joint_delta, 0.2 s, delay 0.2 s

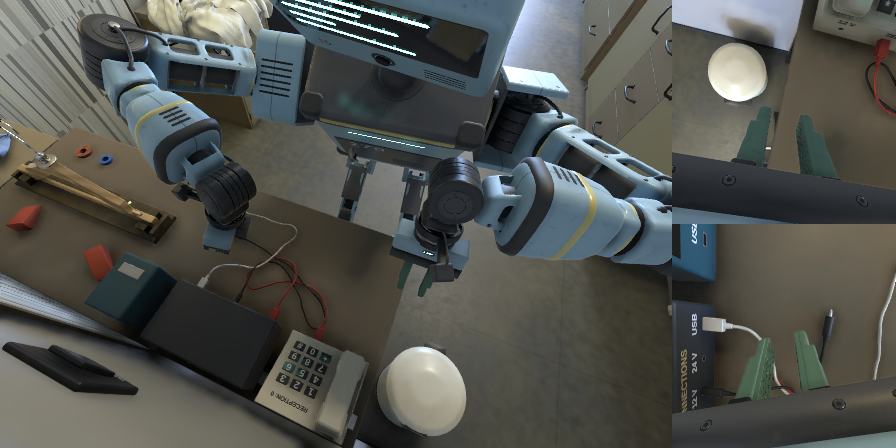R joints -16 136 53 122 -81 87 -33, 455 -281 78, 6 -33 -94, -98 -19 0, 22. L joints 143 37 -88 126 -90 90 -97, 455 119 134, 33 -3 -94, -9 -100 0, 27. Torso joints 285. Base. Camera 675 51 669, -49 -16 -86, -30 95 -1

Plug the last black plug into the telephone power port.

R516475474511538522642500 B500500500
